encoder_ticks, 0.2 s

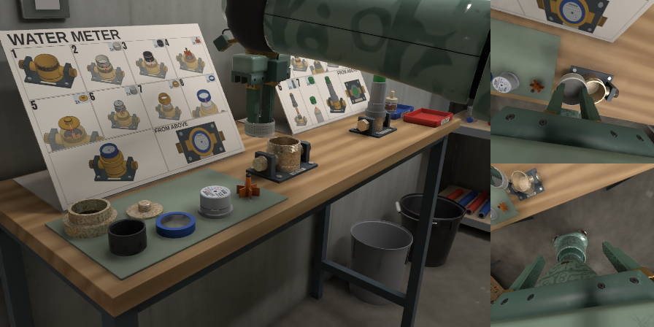R joints 147 30 -92 105 -92 123 -146, 398 -104 318, 0 0 -100, 0 -100 0, 110. L joints 111 17 -94 66 132 -111 92, 623 106 105, 1 1 -100, 11 -99 0, 28. Torso joints 215. Base. Camera 37 673 319, 69 -63 -35, -67 -74 2
3718,2392,1004,3239,1006,3451,392,110,3313,2240,978,2804,3555,788,3089,28,215,0,0,2048

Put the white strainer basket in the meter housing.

3718,2392,1004,3239,1006,3451,393,110,3315,2184,975,2786,3558,797,3123,31,215,0,0,2048
